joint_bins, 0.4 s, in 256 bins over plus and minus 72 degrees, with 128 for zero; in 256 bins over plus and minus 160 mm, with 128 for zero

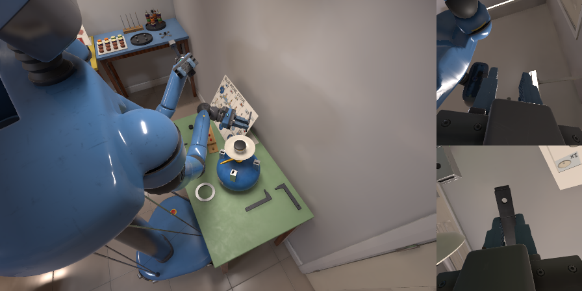R joints -40 25 73 -75 -99 -87, 588 -65 286, 53 -80 -28, 85 51 16, 20. L joints 4 22 118 131 -89 117, 385 70 639, -43 -79 44, 86 -22 45, 33. Torso joints 705. Base. Camera 32 -486 1046, 39 45 -80, 72 -69 -4

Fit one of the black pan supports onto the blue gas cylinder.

128 136 102 123 117 133 26 128 128 128 128 128 128 90 128 128 128 128
